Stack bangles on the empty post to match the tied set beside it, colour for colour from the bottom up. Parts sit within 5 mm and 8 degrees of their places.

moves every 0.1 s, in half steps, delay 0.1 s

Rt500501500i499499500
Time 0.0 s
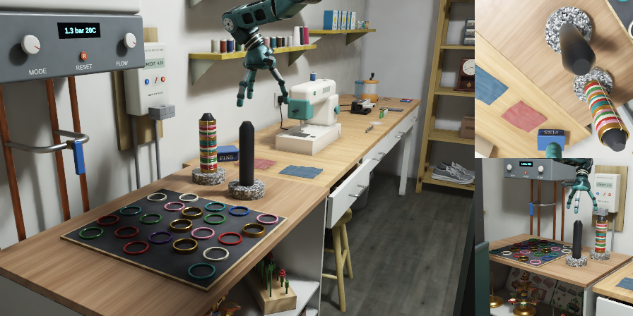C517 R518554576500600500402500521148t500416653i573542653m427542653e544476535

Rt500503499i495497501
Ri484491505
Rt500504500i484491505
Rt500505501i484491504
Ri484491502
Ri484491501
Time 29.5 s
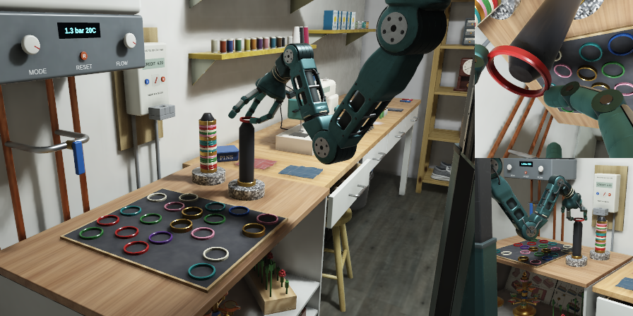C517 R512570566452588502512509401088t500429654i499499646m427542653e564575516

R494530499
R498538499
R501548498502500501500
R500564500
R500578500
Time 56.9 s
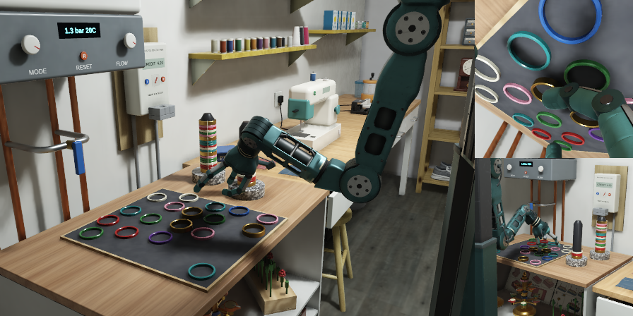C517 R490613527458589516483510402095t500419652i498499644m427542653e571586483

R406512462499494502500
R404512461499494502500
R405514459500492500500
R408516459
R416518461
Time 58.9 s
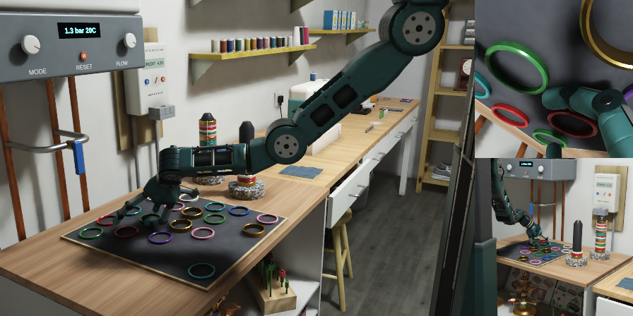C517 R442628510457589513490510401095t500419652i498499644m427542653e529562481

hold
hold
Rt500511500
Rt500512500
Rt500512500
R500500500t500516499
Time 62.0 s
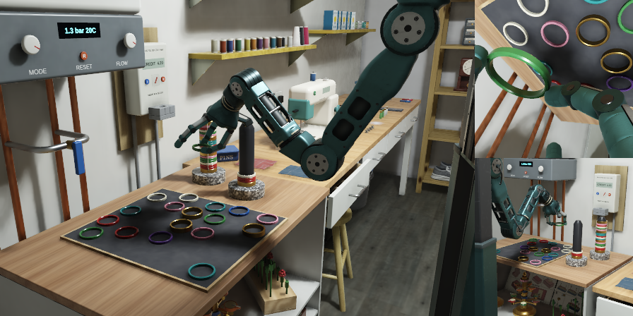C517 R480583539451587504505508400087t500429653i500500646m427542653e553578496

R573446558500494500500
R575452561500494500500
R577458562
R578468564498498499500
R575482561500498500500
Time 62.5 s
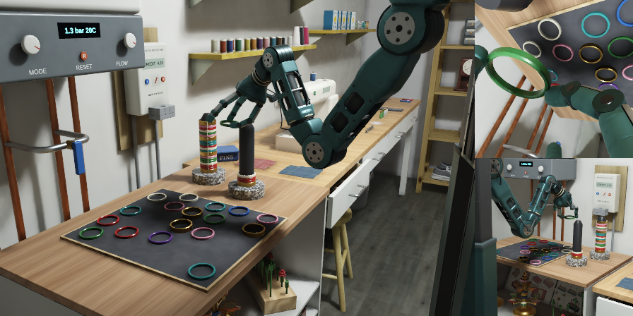C517 R500569555451587502510508401087t500429653i500500646m427542653e557574510

R558502547
R538516530
R518516513
hold
hold
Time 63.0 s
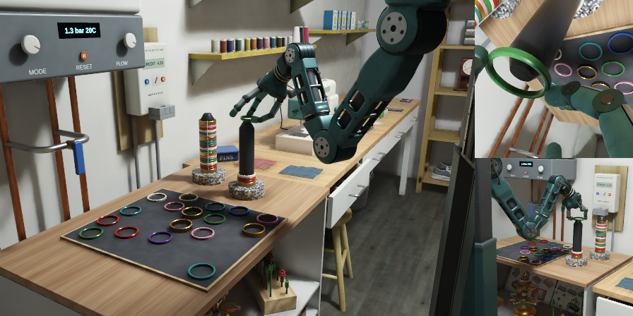C517 R514569566451587501511508401087t500429653i500500646m427542653e564575516

hold
R489504498499500497500
R483512497501500494500
R485520498
R492528498
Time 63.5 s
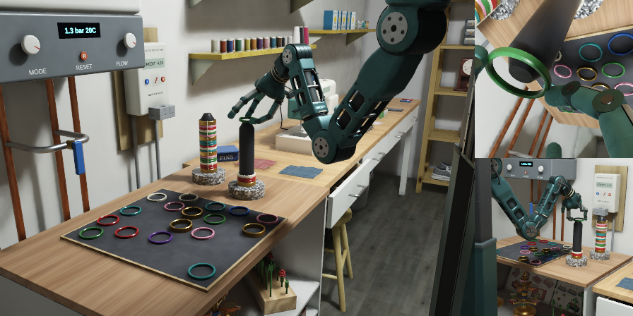C517 R512570566452588502511508401087t500429653i500500646m427542653e563574515

R498532499
R501538498
R500554500
R500568500
R500576500
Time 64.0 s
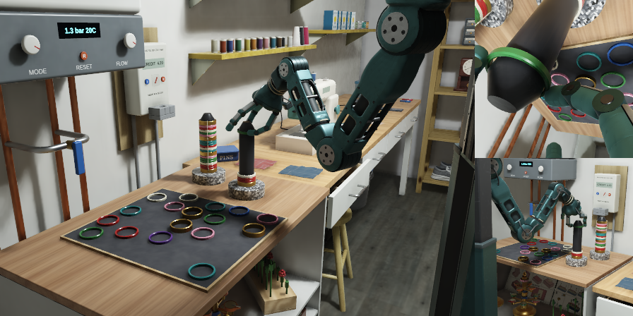C517 R511578565453588502511509401087t500429653i500500646m427542653e567578509

R500580500
R501584498
R501582498
R500572500
R500556500
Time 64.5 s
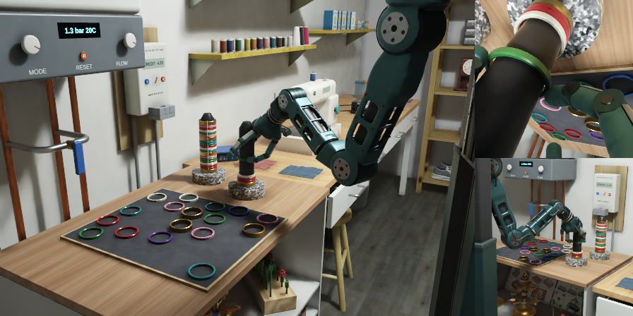C517 R511602565453588502512508401087t500429653i500500646m427542653e574584499

R500540500
R500526500
R500512500
hold
hold
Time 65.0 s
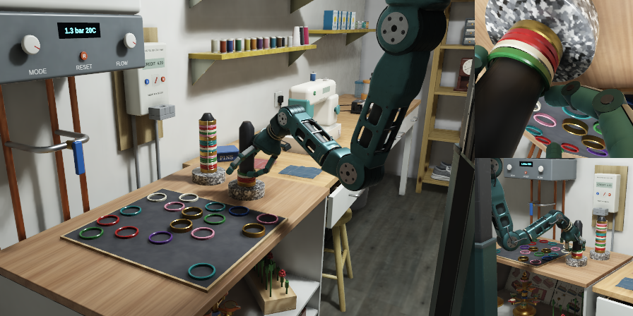C517 R511612565453588502511509401087t500429653i500500646m427542653e576585496

Rt500495500i497498496
Rt500496501i496498495
Rt500496501i495497495
Rt500496500i496498495
Rt500493499i496498497
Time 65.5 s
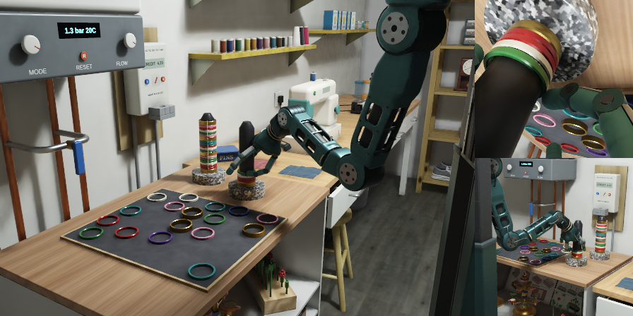C517 R511612565453588502511509401092t500424653i497498642m427542653e576585496

Rt500495499i498499499
Rt500498499i500500502
Ri501500503
Ri501501504
Ri503501504
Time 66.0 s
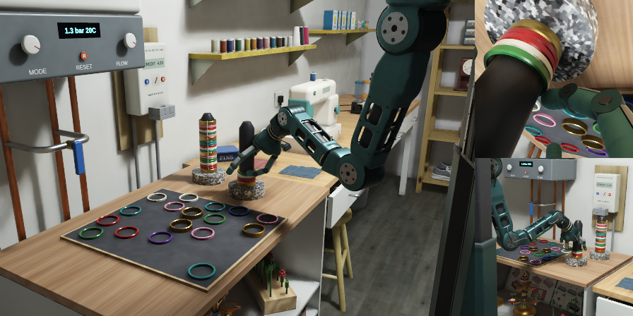C517 R511612565453588502512509401095t500419652i497498644m427542653e576585496

Ri503502503
Ri503502500
Ri502501498
R513498501i502501498
R529494501i499499498
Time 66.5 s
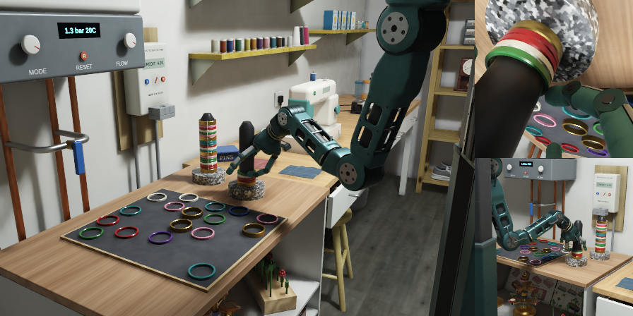C517 R511612565453588502511509401093t500419652i500500645m427542653e576585496

R545490492i498499499
R551488477
R541490448501500498500
R522494420502498497500
R497502405502494497500
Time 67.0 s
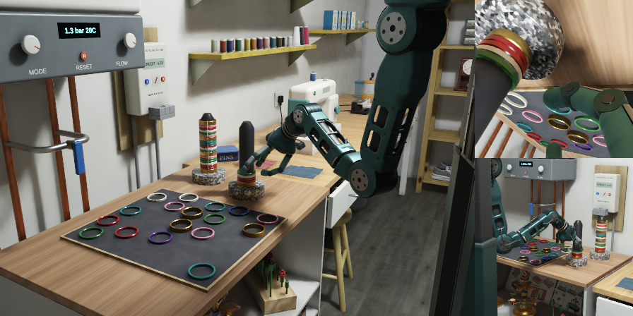C517 R522609558454589503511509401094t500419652i499499644m427542653e582587490

R475510406501490498500
R459516413499486497500
R451520419498480499500
R443524424500474500500
R439526426499470502500
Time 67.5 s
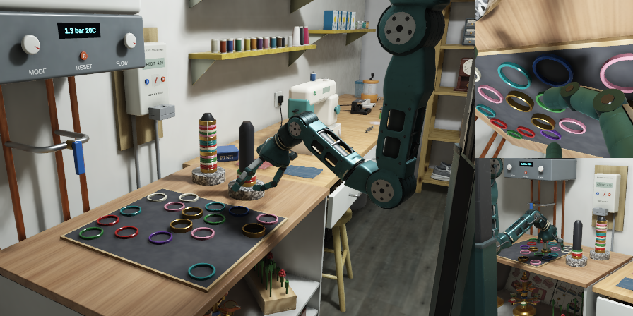C517 R513613534455589498525510404094t500419652i498499644m427542653e589588478

R441526427497470501500
R446528430498474499500
R459530445500484500500
R471530464499492502500
R485520482
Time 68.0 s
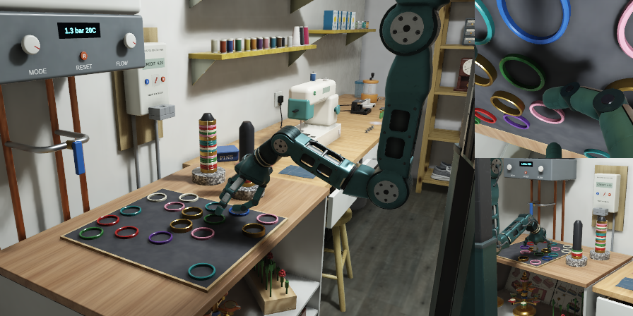C517 R499621516457590488544510411094t500419652i498499644m427542653e589588478

hold
R500500500
hold
R498500499
R489500496
R478502489
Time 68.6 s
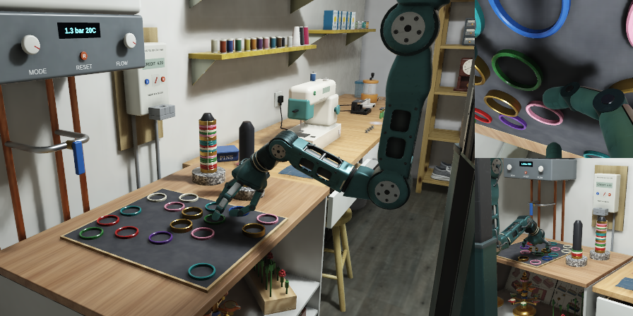C517 R498622514457589488545509411094t500419652i498499644m427542653e589588478

R472512485502500501500
R470524484
R478528489
R490524497
R498514499
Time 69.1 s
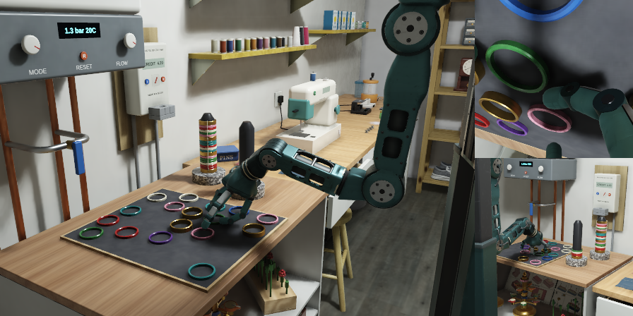C517 R491627511457589488545510411094t500419652i498499644m427542653e585588479

hold
hold
Ri499500501
Rt500509501
Rt500514501
Rt500513500
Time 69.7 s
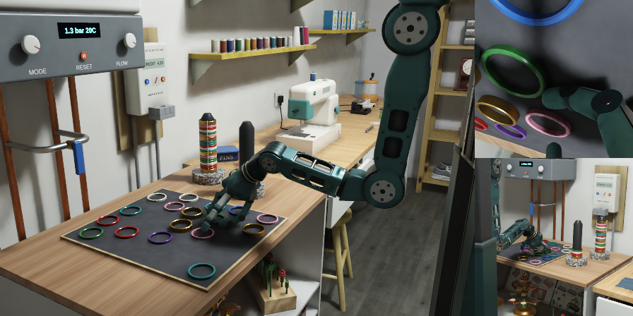C517 R491628511456589488545510411092t500424653i498499645m427542653e585588479

Rt500513499i500500499
Rt500515499
Rt500518500i499500497
Rt500521502
Rt500519503i496498495
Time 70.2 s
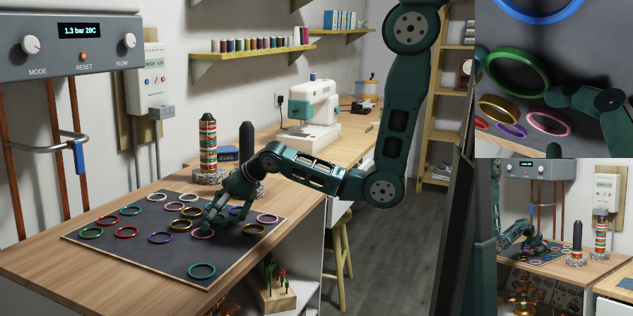C517 R491628511456589488545510411087t500430650i500500645m427542653e585588479

Rt500515504i493496495
hold
hold
hold
hold
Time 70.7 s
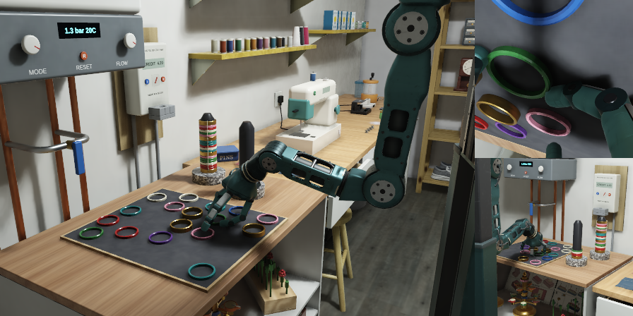C517 R491628511456589488545510411087t500430653i500500645m427542653e585588479

R500498500
R499490502
R501470503
R503450507499502502500
R508430521496502502500
R512416538496504502500
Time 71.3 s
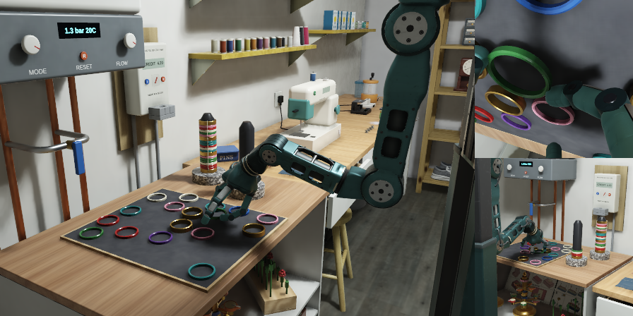C517 R492622512456589488544510411087t500430653i501500645m427542653e585588479

R517412552495506504500
R521416562495506504500
R524418566496506502500
R524418566497506501500
R524418566500508500500
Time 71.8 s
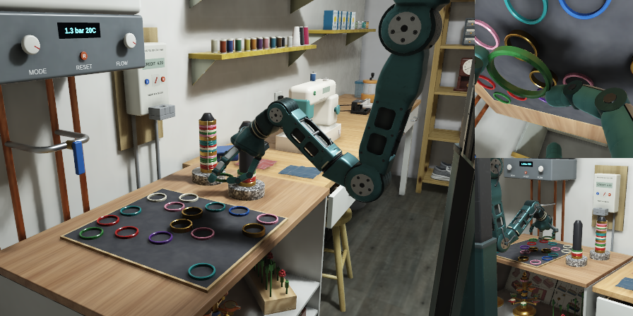C517 R496602524453587487540508409087t500430653i501500645m427542653e577587486

R524418566500508500500
R526418565500510500500
R526420565501512498500
R529424569501516498500
R531430572500518500500
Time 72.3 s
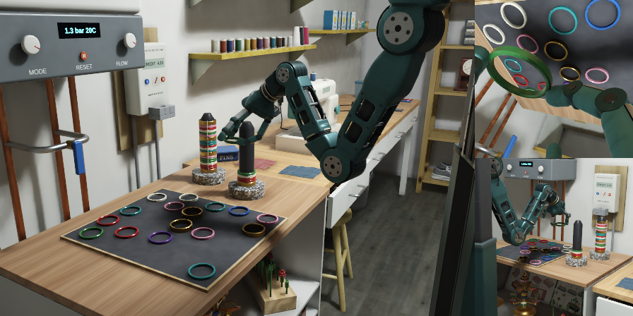C517 R503577543451587491531508405087t500430653i501500645m427542653e566581503

R536448580500522500500
R538470581500524500500
R530498562500520500500
R518520539500512500500
R509518517
